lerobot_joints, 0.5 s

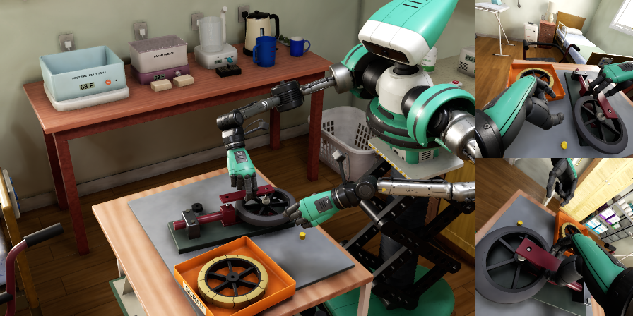R joints 81 12 -63 59 92 -75 -50, 586 43 129, -1 1 -100, 1 100 1, 30, tips 15 23 125, 25 68 125, 5 69 125, -10 43 56, -22 42 51. L joints 30 86 -33 124 65 -26 80, 512 222 164, 20 -71 -67, -96 -28 0, 24, tips 15 -20 124, 16 -74 125, 7 -44 74, -10 -40 66, -22 -39 60. Torso joints 220. Base. Camera 1032 1345 1053, -26 -82 -50, -95 32 -2
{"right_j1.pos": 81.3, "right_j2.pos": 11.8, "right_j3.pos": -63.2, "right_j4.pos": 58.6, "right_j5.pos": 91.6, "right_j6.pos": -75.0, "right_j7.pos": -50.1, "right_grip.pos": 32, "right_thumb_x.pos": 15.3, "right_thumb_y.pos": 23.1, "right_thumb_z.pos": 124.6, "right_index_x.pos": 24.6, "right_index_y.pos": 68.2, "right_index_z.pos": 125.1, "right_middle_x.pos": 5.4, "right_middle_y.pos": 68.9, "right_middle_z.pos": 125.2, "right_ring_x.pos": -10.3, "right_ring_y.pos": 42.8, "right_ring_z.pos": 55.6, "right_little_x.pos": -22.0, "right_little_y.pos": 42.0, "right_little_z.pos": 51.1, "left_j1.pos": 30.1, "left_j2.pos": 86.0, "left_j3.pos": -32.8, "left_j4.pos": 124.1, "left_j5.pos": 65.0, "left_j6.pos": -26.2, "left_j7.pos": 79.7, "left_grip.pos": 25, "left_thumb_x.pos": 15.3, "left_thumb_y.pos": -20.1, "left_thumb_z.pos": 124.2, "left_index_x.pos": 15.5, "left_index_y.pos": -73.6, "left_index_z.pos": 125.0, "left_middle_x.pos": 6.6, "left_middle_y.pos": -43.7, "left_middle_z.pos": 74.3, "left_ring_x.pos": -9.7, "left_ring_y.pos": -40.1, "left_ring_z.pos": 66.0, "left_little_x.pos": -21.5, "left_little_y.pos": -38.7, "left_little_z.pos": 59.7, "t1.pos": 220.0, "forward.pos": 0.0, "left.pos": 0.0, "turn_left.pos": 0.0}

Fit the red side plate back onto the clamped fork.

{"right_j1.pos": 78.8, "right_j2.pos": 11.4, "right_j3.pos": -63.5, "right_j4.pos": 57.5, "right_j5.pos": 90.8, "right_j6.pos": -73.2, "right_j7.pos": -53.0, "right_grip.pos": 16, "right_thumb_x.pos": 18.2, "right_thumb_y.pos": 47.0, "right_thumb_z.pos": 117.6, "right_index_x.pos": 22.1, "right_index_y.pos": 54.6, "right_index_z.pos": 121.3, "right_middle_x.pos": 5.1, "right_middle_y.pos": 59.0, "right_middle_z.pos": 122.0, "right_ring_x.pos": -10.6, "right_ring_y.pos": 42.3, "right_ring_z.pos": 55.9, "right_little_x.pos": -21.4, "right_little_y.pos": 41.2, "right_little_z.pos": 51.7, "left_j1.pos": 30.1, "left_j2.pos": 86.1, "left_j3.pos": -32.8, "left_j4.pos": 124.1, "left_j5.pos": 65.0, "left_j6.pos": -26.2, "left_j7.pos": 79.8, "left_grip.pos": 25, "left_thumb_x.pos": 15.4, "left_thumb_y.pos": -19.9, "left_thumb_z.pos": 124.2, "left_index_x.pos": 15.5, "left_index_y.pos": -73.7, "left_index_z.pos": 125.0, "left_middle_x.pos": 6.6, "left_middle_y.pos": -43.7, "left_middle_z.pos": 74.4, "left_ring_x.pos": -9.8, "left_ring_y.pos": -40.2, "left_ring_z.pos": 65.4, "left_little_x.pos": -21.4, "left_little_y.pos": -38.7, "left_little_z.pos": 59.8, "t1.pos": 220.0, "forward.pos": -0.2, "left.pos": -0.1, "turn_left.pos": 0.0}
